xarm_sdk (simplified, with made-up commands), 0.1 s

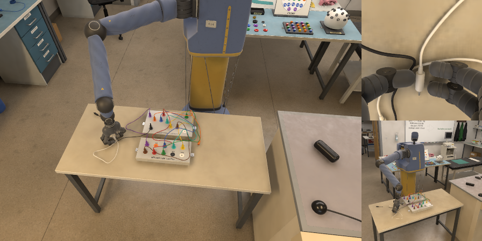R 710 -662 7, -10 -7 -99, 61 -79 0, 17, tips 0 -21 158, 15 19 160, -15 19 160. Base. Camera 1591 -227 1249, -64 -1 -77, -1 100 0
arm.set_servo_cartesian([710.4, -661.8, 6.6, -179.9, 7.0, 37.6])
arm.set_gripper_position(94)
arm.move_thumb(0.0, -20.6, 158.1)
arm.move_index(15.2, 18.7, 159.6)
arm.move_middle(-15.2, 19.0, 159.6)
base.move(0.0, 0.0, 0.0)

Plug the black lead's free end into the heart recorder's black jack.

arm.set_servo_cartesian([709.6, -661.2, 2.0, -180.1, 6.9, 37.6])
arm.set_gripper_position(93)
arm.move_thumb(0.0, -20.4, 158.5)
arm.move_index(15.2, 18.7, 159.8)
arm.move_middle(-15.2, 18.7, 159.5)
base.move(-0.1, 0.0, 0.0)
